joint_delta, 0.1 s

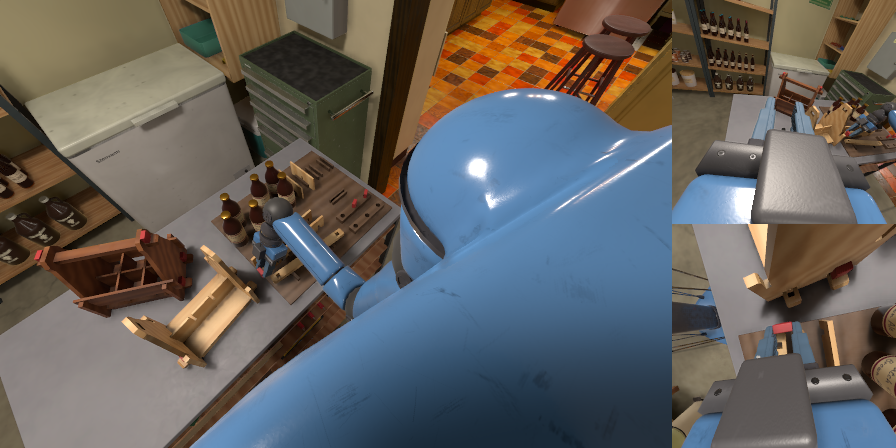R joints 4 5 97 26 -101 -86, 467 -142 99, 1 44 -90, 100 -3 0, 24. L joints 96 -6 143 100 -109 -40, 270 403 445, 96 -24 -13, -24 -97 5, 26. Torso joints 826. Base. Camera 78 -50 878, 37 -39 -84, -72 -69 0

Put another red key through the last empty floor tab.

R455541422501523455476 L500500500501500500500 B500500500
